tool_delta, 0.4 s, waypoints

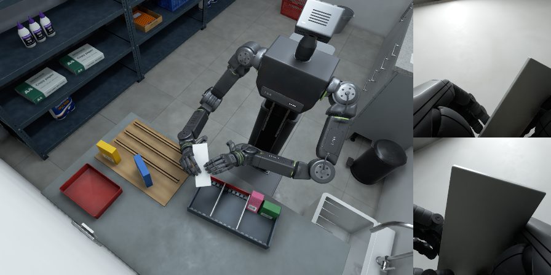R 23 873 432, 47 16 -87, -40 -84 -37, 0, tips 9 30 104, 18 41 104, 3 45 106, -11 43 103, -23 40 92. L 57 864 448, -89 25 -39, 12 94 33, 19, tips 13 -23 105, 18 -55 106, 3 -55 106, -10 -55 102, -23 -57 92. Base. Camera 1121, 5 83 56, 100 -6 0

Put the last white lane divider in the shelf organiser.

R500500500500500500499t501509498i499498500m500496498r500499500l500500500 L501500503500500500494t500496500i500505500m500505500r500505500l500504500 B500500500
